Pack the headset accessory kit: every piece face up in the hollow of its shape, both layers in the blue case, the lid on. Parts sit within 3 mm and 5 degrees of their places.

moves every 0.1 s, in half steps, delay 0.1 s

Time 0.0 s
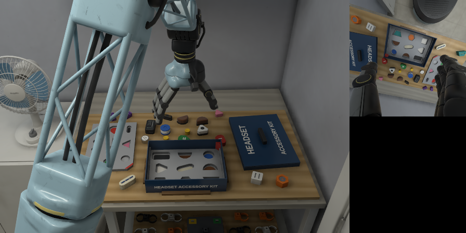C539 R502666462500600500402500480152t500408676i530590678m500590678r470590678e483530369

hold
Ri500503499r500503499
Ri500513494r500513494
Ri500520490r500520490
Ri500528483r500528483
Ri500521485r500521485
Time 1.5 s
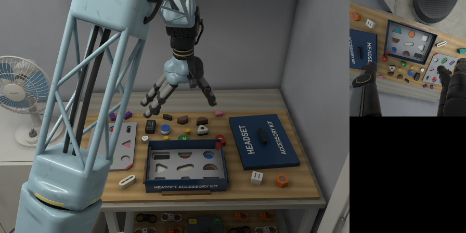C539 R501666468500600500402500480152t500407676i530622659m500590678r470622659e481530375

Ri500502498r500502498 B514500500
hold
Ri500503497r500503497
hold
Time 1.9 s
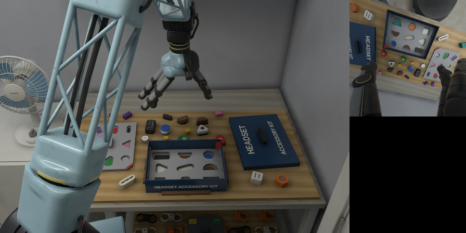C539 R499666476500600500402500479152t500407676i530623659m500590678r470623659e479531383

hold
hold
hold
hold
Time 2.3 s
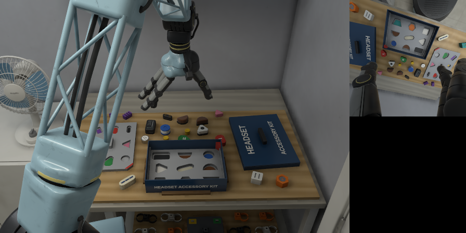C539 R499666476500600500402500479152t500407676i530622659m500590678r470622659e479530383

R500498500e499506496
Re495512491
Re491518488
Re491522486
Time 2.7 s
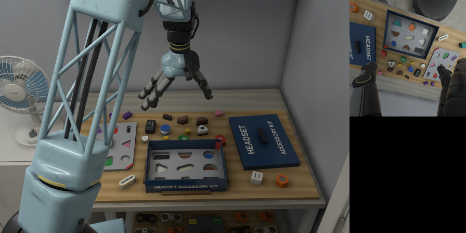C539 R499666476500600500402500479152t500407676i530622659m500590678r470622659e479532382

Re491526486
Re490530485
Re490530485
Re490532485
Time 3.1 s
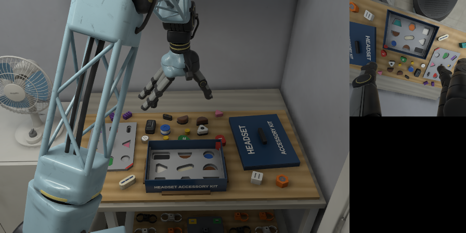C539 R499666476500600500402500479152t500407676i530622659m500590678r470622659e477537379

R500500500e491530486
Re493528488
Re494522489
Re495518493
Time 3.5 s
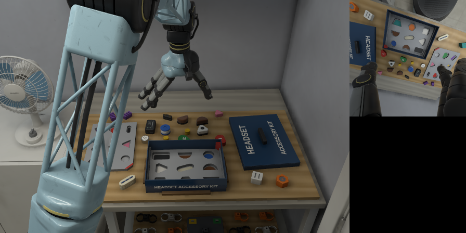C539 R499666476500600500402500479152t500407676i530622659m500590678r470622659e475543376

R500502500
hold
hold
hold
hold
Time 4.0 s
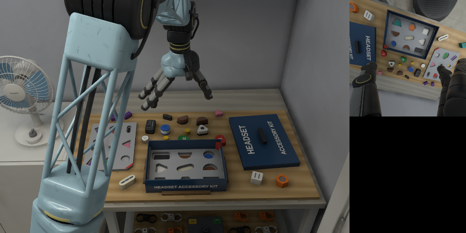C539 R499666476500600500402500480152t500407676i530622659m500590678r470622659e474545375

R493520509500502500500t500502500i500502498m500498500r500502498
R486542520500506500500t500505500m500495500
R478570534500510500500t500508500m500492500
R475588541500512500500t500510500m500490500
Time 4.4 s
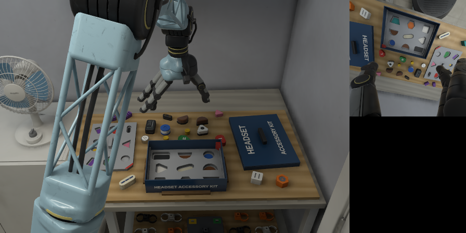C539 R497671478500600500402500482151t500411676i530622660m500586679r470622660e475547378

R471602547500514500500t500510500m500490500
R468608551502514499500t500509499m500490499
R466610551502516499500t500507499m500490499
R465608549502516499500t500506500m500490500
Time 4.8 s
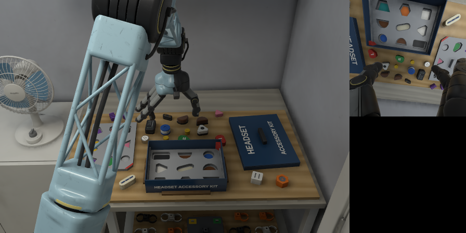C539 R491693488500600499400500492126t500423676i530621660m500572678r470621660e479555392

R469602548502514499500t500506500m500490500
R471592543502512499500t500507500m500489500
R478570534502510499500t500508500m500488500
R483548523502506499500t500509500m500488500
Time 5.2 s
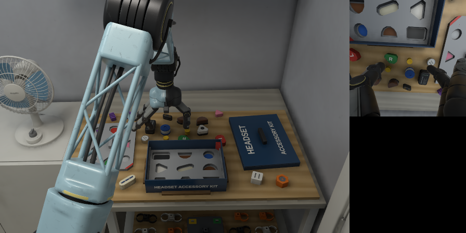C539 R485713498500600499400500502106t500430676i530621660m500560678r470621660e479567408

R492524512502504499500t500509500m500489500
R499508503t500509500m500489500
Rt500509500m500489500
Rt500509500m500488500
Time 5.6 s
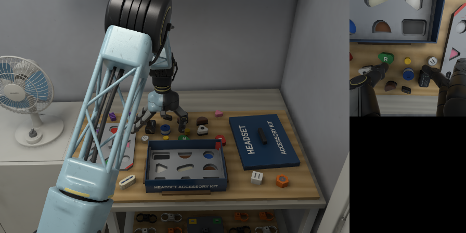C539 R483718500500600499400501505083t500440676i530621660m500546678r470621660e478572413

Rt500509500m500488500
Rt500509500m500488500
Rt500510500m500488500
Rt500511500m500495500
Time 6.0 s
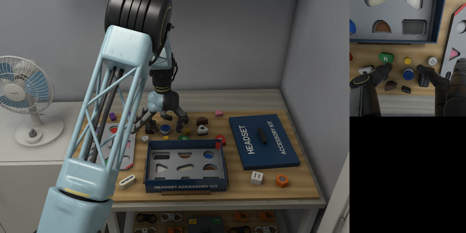C539 R483718500500600500400500505059t500450676i530621660m500532678r470621660e478572413

Rt500512500m500495500
Rt500512500
Rt500512499m500498500
hold
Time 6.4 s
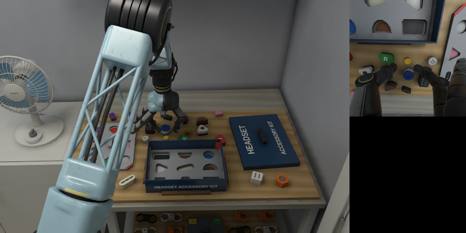C539 R483717500500600500400500505040t500463676i530621660m500526678r470621660e478572413

Rt500505498i500502498m500491497r500502498
Rt500501500i500503497m500499500r500503497
Rt500503500m500502500
Rt500503501i500504496r500504496
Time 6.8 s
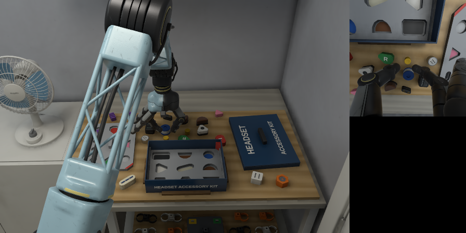C539 R483718500500600500400500505030t500469675i530621661m500522677r470621661e478572413

Rt500500501m500501500
Rt500505498i500502498m500490497r500502498
Rt500501500i500504496m500500501r500504496
Rt500504499m500498500
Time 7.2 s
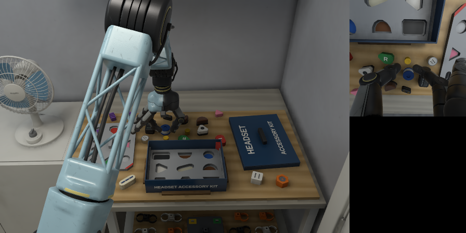C539 R483718500500600500400500505025t500472675i530619662m500520676r470619662e478572413

Rt500500501m500505502
hold
hold
Rm500502500
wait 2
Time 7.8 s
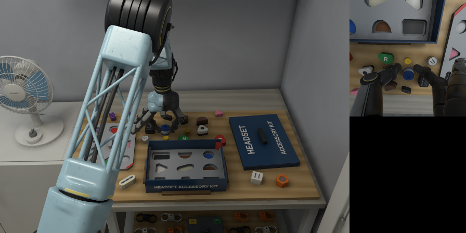C539 R483718500500600500400500505029t500472676i530619662m500525678r470619662e478572413

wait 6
R498524501
R497548499
R497556499501500502500
R500542500
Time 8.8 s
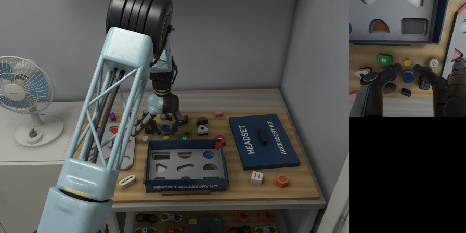C539 R483722500500600500400500505030t500472676i530619662m500525678r470619662e478574415

R499522498
hold
hold
hold
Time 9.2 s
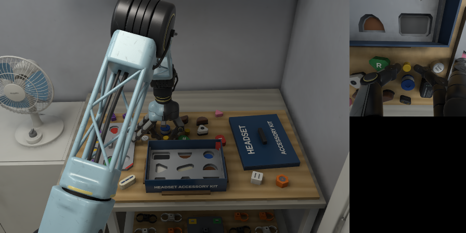C539 R483728500500600500400500505030t500472676i530619662m500525678r470619662e479577418

R502500499t500507500i500504496m500494501r500504496
hold
Rm500494500
Ri500504496m500493499r500504496
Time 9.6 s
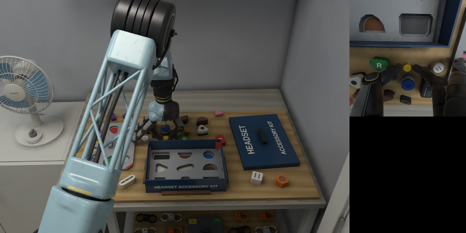C539 R483728500500600500400500505022t500476676i530618662m500522679r470618662e479577418

Rt500502500m500492499
Rt500504500i500504496m500492499r500504496
Rt500505499m500491498
Rt500507498i500504496m500489497r500504496
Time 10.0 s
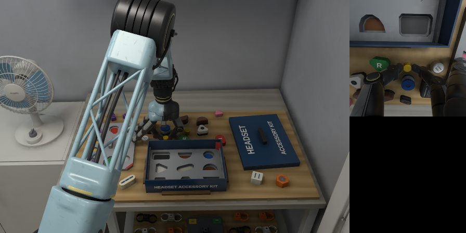C539 R483728500500600500400500505017t500477677i530617663m500518679r470617664e479577418

Rt500508497m500488496
Rt500510496i500504496r500504496
hold
hold
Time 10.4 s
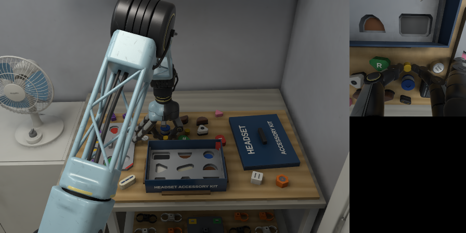C539 R483728500500600500400500505016t500478676i530616665m500518680r470616665e479577418

R498476501
R491454499
R457446499500502500500
R416458499500506500500
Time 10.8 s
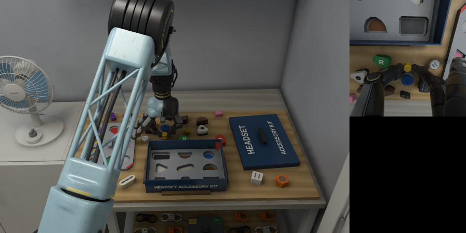C539 R482722500500600501400500505016t500479676i530615665m500518680r470615665e479574416

R385476500500510500500
R373488498500512500500
R369494498499510503500
R369496498499510503500
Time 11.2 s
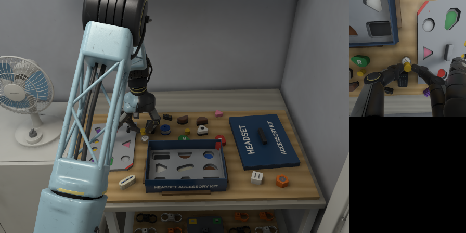C539 R458717499500600501401499512016t500479676i530615665m500518680r470615665e467569415

R369496498499510503500
R369496498501510502500
R375496498501510502500
R388496497501510502500
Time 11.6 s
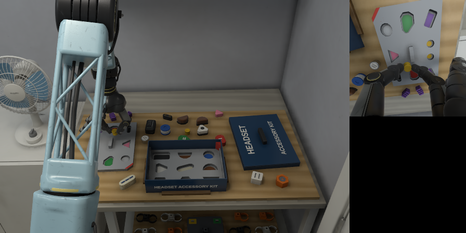C539 R431717499498600501402498519016t500479676i530615665m500518680r470615665e452568417

R414496498
R440498499501504502500
R470500500
hold
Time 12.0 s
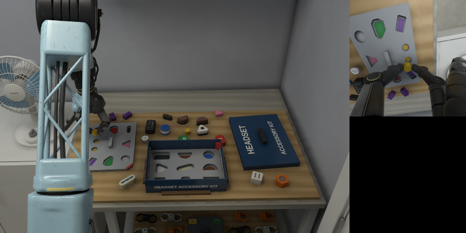C539 R415716499498600501403498524016t500479676i530615665m500518680r470615665e442568417

hold
hold
R500514500499500498500
R500528500499502496500
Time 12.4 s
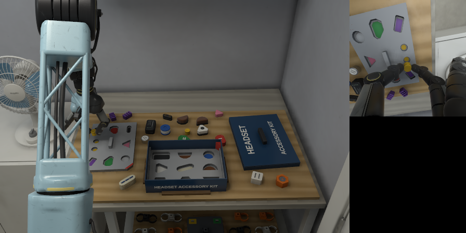C539 R414716499498600501403497524016t500479676i530615665m500518680r470615665e442568418

R498538501
R498534501499500498500
R502528499
R501520497
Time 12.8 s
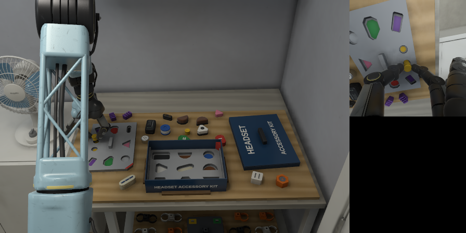C539 R414723499499600500403499525016t500479676i530615665m500518680r470615665e440571421

R501510497
R500502500
Rt500501500i500505496m500495498r500505496
Rm500493497
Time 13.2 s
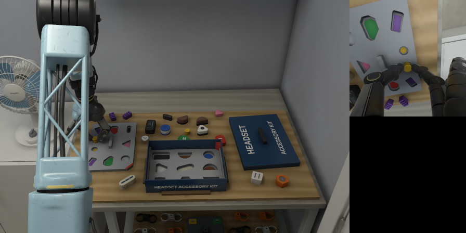C539 R414725499500600500403499525016t500479676i530615665m500518680r470615665e439573422

Rt500501500i500503498m500494498r500503498
Ri500500501m500498499r500500501
Rt500501499i500498501m500501500r500498501
hold
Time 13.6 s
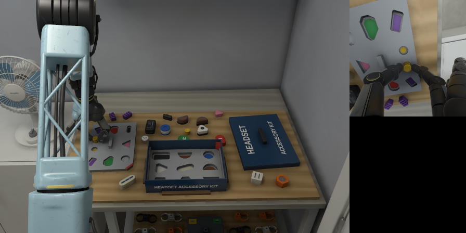C539 R414725499500600500403499525018t500477677i530617664m500519680r470617664e439573422

Rt500500499m500501500
Rt500499500i500497502m500501500r500497502
Rt500497500m500503500
Rt500493500i500501500m500508499r500501500
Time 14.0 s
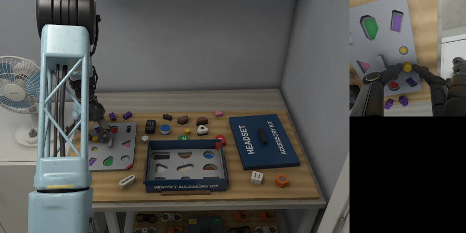C539 R414725499500600500403499525020t500477676i530614666m500520680r470614666e439573422

Ri500507495r500507495
Rt500497500i500509493m500503499r500509493
Rt500501500i500507494r500507494
Ri500505495m500498500r500505495
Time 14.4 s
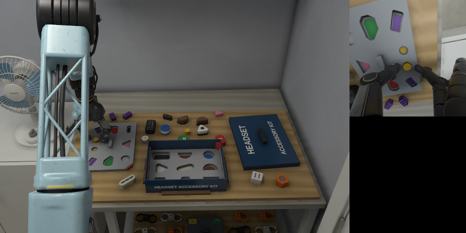C539 R414725499500600500403499525032t500471676i530620661m500527679r470620661e439573422

hold
Ri500504497m500499500r500504496
Ri500503497r500503497
R500496500t500499500i500504496r500503497
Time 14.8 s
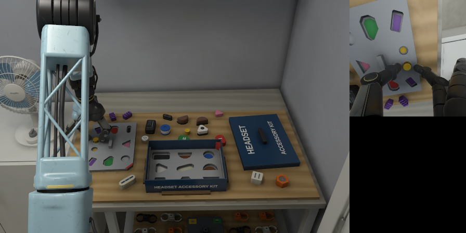C539 R414725499500600500403499525029t500473676i530622659m500525679r470620661e439573422

R502480506500498500500i500502498r500503497
R504464518500492500500r500503497
R514464550499476498500r500503497
R524478583499460498500r500503497
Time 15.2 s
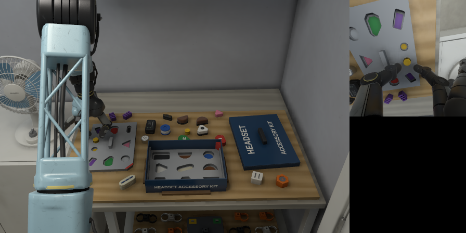C539 R415720502500600501402500520030t500472676i530625657m500525679r470618663e440572421

R531490606500450500500r500503497
R536494613500446500500
R532494608500448500500r500505496
R528498598500452500500
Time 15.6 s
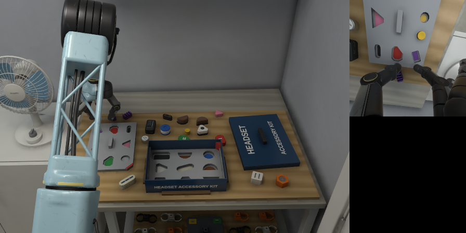C539 R421718523500600500401500484030t500472676i530625657m500525679r470616665e447582430

R522498575502464499500r500505496
R515498552504476500500r500505496
R505498526503488501500r500504496
R503500507502496499500
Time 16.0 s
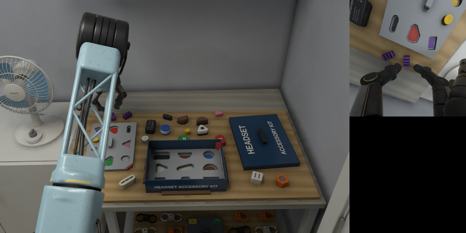C539 R425717537500600500408500461030t500472676i530625657m500525679r470621660e452595437

Rr500504496
Rr500503497
R500502500
R500524500
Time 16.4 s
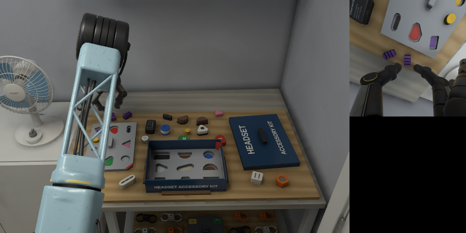C539 R425718537500600500408500461030t500472676i530625657m500525679r470620661e452595438

R497546499r500503497
R497554499
R498542501r500503497
R500522500r500503497
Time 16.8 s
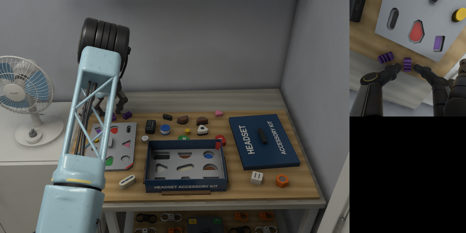C539 R425726538500600500408500461030t500472676i530625657m500525679r470619662e451599440

R499508498r500503497
Rr500503497
hold
Rt500507500i500502499m500493500
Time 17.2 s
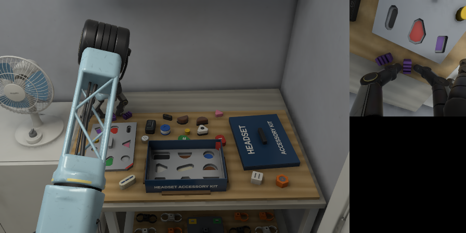C539 R425728537500600500408501461030t500472676i530625657m500525679r470616665e451600441

Rr500505496
Rm500493500r500505496
Ri500501499
Rt500504499m500493498r500504496
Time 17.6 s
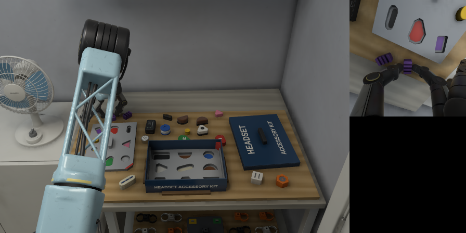C539 R425728537500600500408500461019t500477676i530626656m500520679r470618663e451600441

Rt500506498m500491497r500504496
Rt500508498m500489496
Rt500509498m500488496r500504496
Rt500510497
Rt500510497r500505496
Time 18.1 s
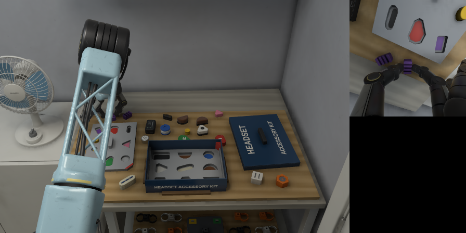C539 R425728537500600500408500461017t500479676i530627655m500519679r470616664e451600441

hold
hold
R500478500
R498458494
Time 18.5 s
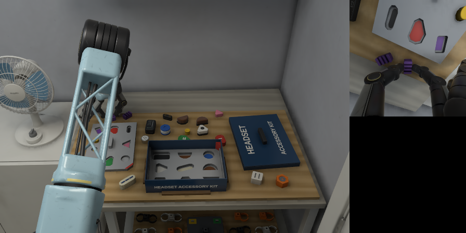C539 R425728537500600500408500461017t500479676i530627655m500519679r470621661e451600441

R484446468
R469452439499496503500
R458466417497494503500
R459480413497494503500
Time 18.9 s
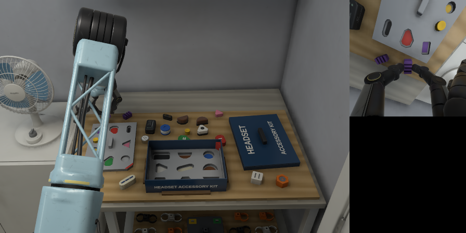C539 R421718529499600500409499459017t500479676i530627655m500519679r470621660e451591435

R465492430
R475494452499498503500
R488498474
hold
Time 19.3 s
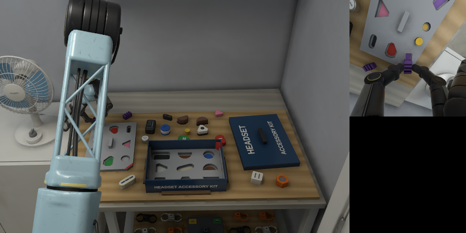C539 R414716516498600500410498457017t500479676i530627655m500519679r470621660e450581428

R500500500498500501500
hold
R500502500
R500516500501500497500
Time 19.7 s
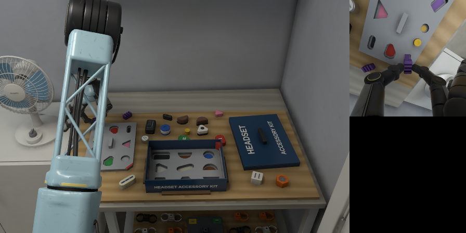C539 R414716516497600499410497457017t500479676i530627655m500519679r470621660e450580428

R500530500502500495500
R498538501502500495500
R498534501
R502528499
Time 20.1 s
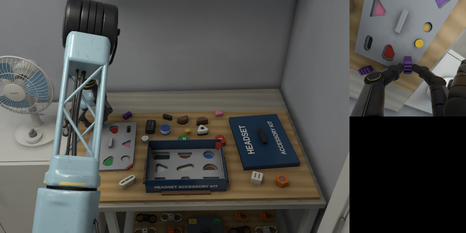C539 R414722516500600500410500457017t500479676i530627655m500519679r470621660e448582430

R502520499
R500510500
hold
hold
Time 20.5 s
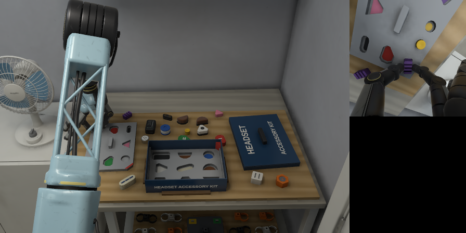C539 R414726516500600500410500457017t500479676i530627655m500519679r470621660e448584431

Rt500500499m500498499r500503497
Rt500500499m500499500r500501499
Rt500500499i500501500m500499500r500499500
Rt500501500m500501500
Rt500500501r500502499
Rt500499500
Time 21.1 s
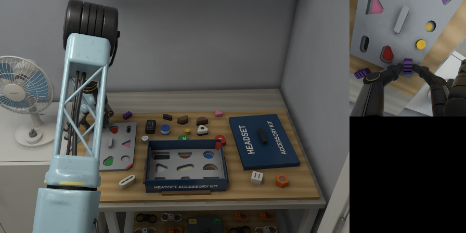C539 R414726516500600501410500457019t500478676i530627655m500521679r470617664e448584431

Rt500497500i500499501m500503500
Rt500493499i500499501m500507499r500503497
Rt500495500r500503497
Rt500497500i500499501m500503499r500503497
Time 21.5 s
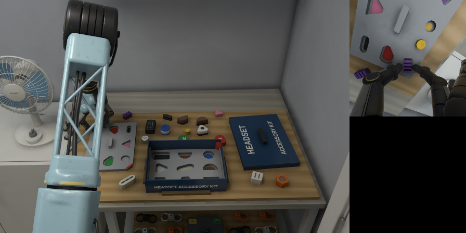C539 R414726516500600501410500457025t500475676i530626655m500524679r470621660e448584431

Rm500499500r500503498
Ri500499501m500498500
hold
Rt500501500
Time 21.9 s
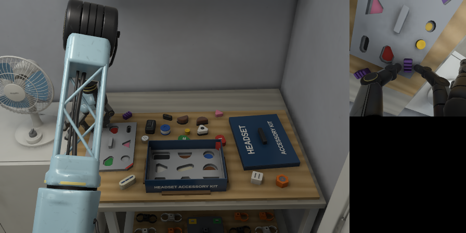C539 R414726516500600501410501457030t500472676i530625656m500526678r470625657e448584431

hold
R500496500t500500499
R503476503500506500500t500499500
R512456510500516500500t500499500
R535456532500546500500
R560472552500576500500
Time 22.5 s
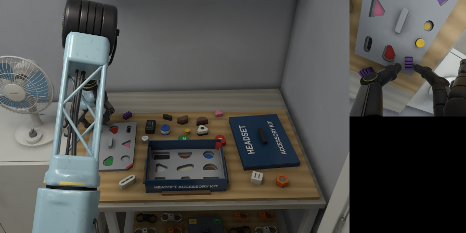C539 R415721517500600501408501462030t500472676i530625656m500525678r470625657e448582430

R574488566498594501500
R576494568500598500500
R573498564500596500500
R567500560500588500500
